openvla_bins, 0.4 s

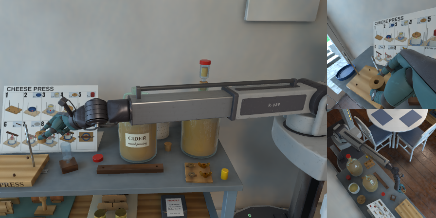R -407 84 863, -79 62 -4, -33 -36 87, 9, tips 18 24 122, 19 64 123, 7 33 70, -8 28 65, -17 31 57. Base. Camera 618, 1 -92 -38

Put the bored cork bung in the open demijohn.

129 100 117 128 128 128 0 128 128 128 128 128 128 128 128 128 128 128 128 128 128 128 128 128 128
